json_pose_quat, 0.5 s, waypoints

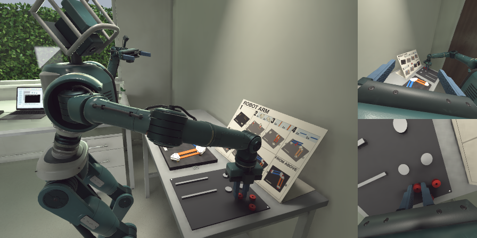R 552 -393 27, 0 0 -100, 99 -17 0, 20. L 305 277 453, 59 -81 -7, -81 -58 -12, 110. Base. Camera 170 -864 523, 28 89 -36, 96 -29 2
{"right": {"position": [0.552, -0.393, 0.027], "rotation": [0.001, -0.764, -0.645, 0.001], "gripper": 0.020}, "left": {"position": [0.305, 0.277, 0.453], "rotation": [0.274, 0.631, -0.369, 0.625], "gripper": 0.110}, "base": [0.000, 0.000, 0.000]}

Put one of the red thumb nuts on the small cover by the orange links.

{"right": {"position": [0.532, -0.355, 0.087], "rotation": [0.001, -0.668, -0.744, -0.001], "gripper": 0.000}, "left": {"position": [0.305, 0.278, 0.453]}}
